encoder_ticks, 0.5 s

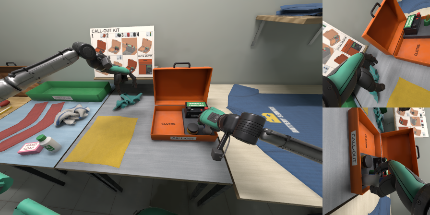R joints 73 51 -79 125 31 -60 14, 507 -82 883, 48 -25 -84, 53 85 4, 33, tips 15 22 124, 24 70 125, 7 69 125, -10 43 56, -22 42 51. L joints 88 75 -68 100 89 -64 -1, 549 331 996, 0 0 -100, -90 43 0, 70, tips 15 -4 124, 24 -89 125, 7 -89 125, -10 -40 66, -22 -39 60. Torso joints 220. Base. Head 16 33. Camera 152 25 1277, 71 24 -66, 28 -96 -4
2882,2633,1146,3471,2400,1362,2211,33,15,22,124,24,70,125,7,69,125,-10,43,56,-22,42,51,3046,2903,1271,3191,3064,1318,2041,70,15,-4,124,24,-89,125,7,-89,125,-10,-40,66,-22,-39,60,220,0,0,2048,2234,2425

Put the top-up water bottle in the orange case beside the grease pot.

2876,2611,1138,3430,2425,1366,2191,18,16,35,121,23,63,124,6,64,124,-10,43,56,-22,42,50,3046,2903,1271,3191,3064,1318,2041,70,15,-4,124,24,-89,125,7,-89,125,-10,-40,66,-21,-39,60,220,0,0,2048,2234,2425
